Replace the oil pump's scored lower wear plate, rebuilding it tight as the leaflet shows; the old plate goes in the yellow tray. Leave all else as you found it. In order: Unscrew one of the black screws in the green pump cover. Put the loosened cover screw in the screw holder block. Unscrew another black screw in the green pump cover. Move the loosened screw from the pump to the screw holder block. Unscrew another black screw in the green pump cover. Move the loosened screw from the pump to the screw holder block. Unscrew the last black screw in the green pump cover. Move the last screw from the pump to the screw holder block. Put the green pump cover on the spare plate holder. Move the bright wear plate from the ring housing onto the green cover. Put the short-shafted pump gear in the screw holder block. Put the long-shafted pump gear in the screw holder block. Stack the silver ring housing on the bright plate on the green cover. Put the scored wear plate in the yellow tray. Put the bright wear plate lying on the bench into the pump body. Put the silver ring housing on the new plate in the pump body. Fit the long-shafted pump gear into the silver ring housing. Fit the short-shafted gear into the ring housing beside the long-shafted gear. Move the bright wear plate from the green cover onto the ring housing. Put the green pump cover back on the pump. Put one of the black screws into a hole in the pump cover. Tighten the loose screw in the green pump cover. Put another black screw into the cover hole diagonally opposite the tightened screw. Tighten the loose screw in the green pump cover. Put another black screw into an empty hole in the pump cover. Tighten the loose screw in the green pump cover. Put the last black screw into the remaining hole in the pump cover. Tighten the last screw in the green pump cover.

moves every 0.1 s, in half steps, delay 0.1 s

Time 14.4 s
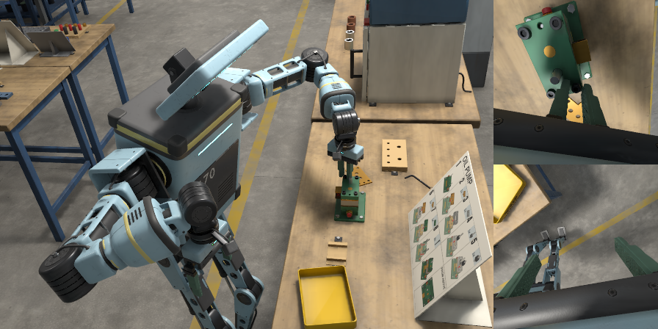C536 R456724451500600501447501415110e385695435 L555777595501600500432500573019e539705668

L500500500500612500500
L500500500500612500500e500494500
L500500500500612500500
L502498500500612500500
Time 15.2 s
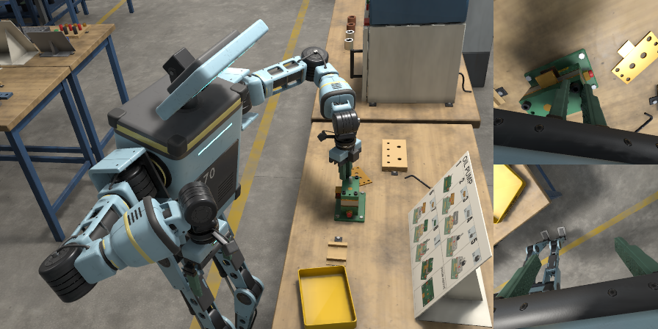C536 R456724451500600501447501415110e384695435 L555777595501600500585499552019e539704668

hold
hold
L500500500500488500481
L500500500500470500500
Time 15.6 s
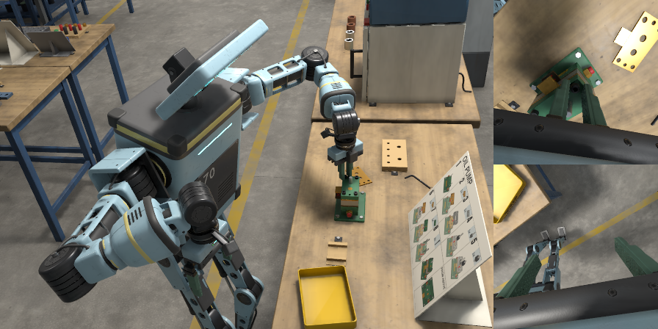C536 R456724451500600501447501415110e384695435 L555777595501600500588499547019e539704668

L500500500500436500500
L502500500500404500500
L502500500500390500500e500498502
L502500500500388498500
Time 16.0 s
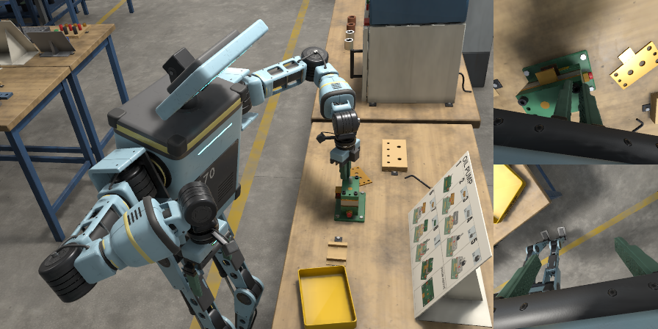C536 R456724451500600501447501415110e384695435 L555777595501600500558499581012e539705668

L502500500500388498500
L502500500500388500500e500498502
L502500500498388500500
L502500500500388498500
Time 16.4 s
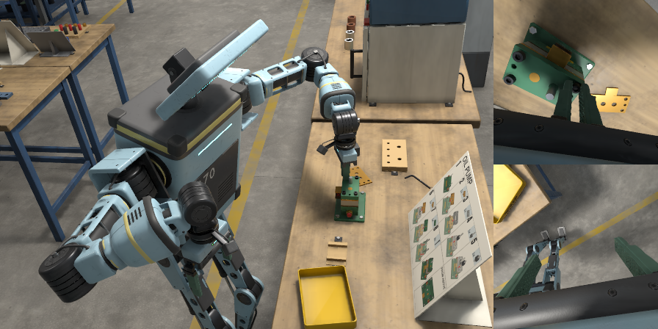C536 R456724451500600501447501415110e385695435 L555777595501600500477500597012e539705668

L502500500500388500500
L502500500500388500500e500498500
L502500500500386500500
L502500500500386498500
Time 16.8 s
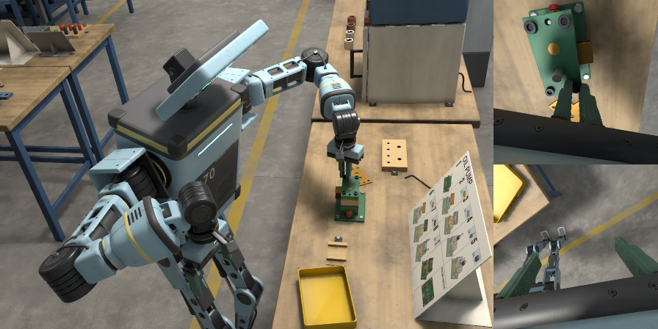C536 R456724451501600501447501415110e384695435 L555777595501600500407500537012e539705668

L502500500500388498500
L502500500498388500500e500498500
L502500500498388500500
L502500500500388500500
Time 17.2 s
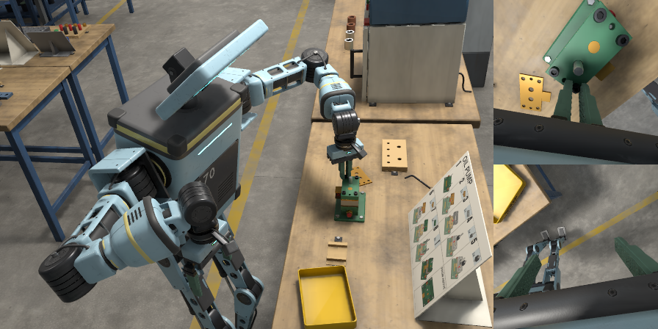C536 R456724451500600501447501415110e385695435 L555777595501600500407501464012e539706668

L502500500500388500500
L502500500500386498500e500498500
L502500500500386498500
L502500500500388498500
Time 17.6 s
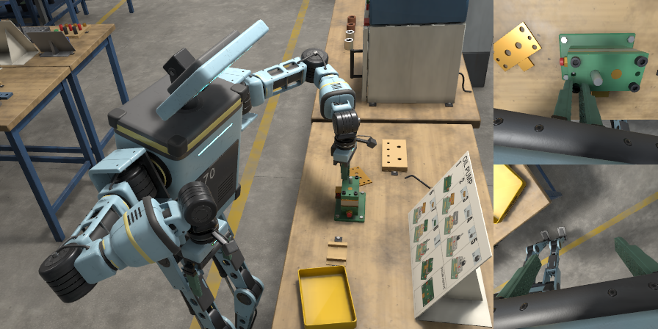C536 R456724451500600501447501415110e385695435 L555777595501600500476501403012e539706668

L502500500498388500500
L502500500498388500500e500498500
L502500500500388500500
L502500500500388498500
